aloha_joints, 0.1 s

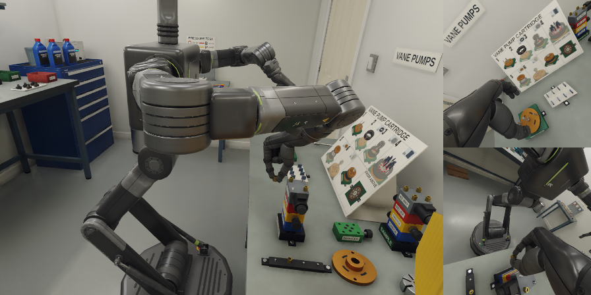R joints 103 68 -102 102 130 -95 -101, 336 -308 213, 0 0 -100, -72 70 0, 0, tips 15 37 124, 16 56 125, 7 45 63, -10 42 56, -22 41 51. L joints 93 58 -82 132 62 -85 73, 413 189 247, 0 0 -100, -100 2 0, 72, tips 15 -3 125, 23 -90 126, 6 -91 126, -10 -40 66, -22 -39 59. Torso joints 316. Base. Camera 245 -865 530, -7 91 -41, 99 9 4
[1.625, 1.011, -1.426, 2.302, 1.074, -1.491, 1.271, 0.76, 0.015, -0.003, 0.125, 0.023, -0.090, 0.126, 0.006, -0.091, 0.126, -0.010, -0.040, 0.066, -0.022, -0.039, 0.059, 1.794, 1.186, -1.780, 1.777, 2.270, -1.664, -1.771, 0.00, 0.015, 0.037, 0.124, 0.016, 0.056, 0.125, 0.007, 0.045, 0.063, -0.010, 0.042, 0.056, -0.022, 0.041, 0.051, 0.316, 0.000, 0.000, 0.000]

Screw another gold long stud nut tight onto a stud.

[1.628, 1.012, -1.424, 2.302, 1.078, -1.492, 1.270, 0.76, 0.015, -0.002, 0.125, 0.023, -0.091, 0.126, 0.006, -0.091, 0.126, -0.010, -0.040, 0.066, -0.021, -0.039, 0.059, 1.780, 0.943, -1.781, 1.663, 2.227, -1.839, -2.078, 0.00, 0.017, 0.049, 0.120, 0.018, 0.044, 0.121, 0.007, 0.045, 0.063, -0.010, 0.042, 0.056, -0.021, 0.041, 0.052, 0.315, 0.000, 0.000, 0.000]
